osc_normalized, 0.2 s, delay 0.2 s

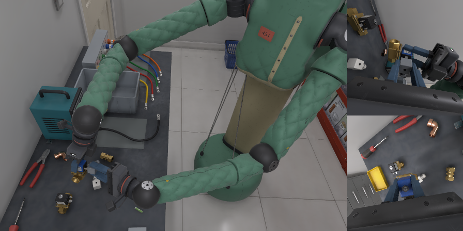R 973 -293 164, 34 -9 -93, -85 -44 -27, 30. L 946 -237 165, 21 -98 -7, -24 -12 96, 27. Camera 1147 204 940, -55 -38 -74, -62 78 7

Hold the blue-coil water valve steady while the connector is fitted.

[0.000, 0.000, 0.000, 0.000, 0.000, 0.000, 0.64, 0.009, -0.020, -0.002, 0.000, 0.000, 0.000, 1.00]
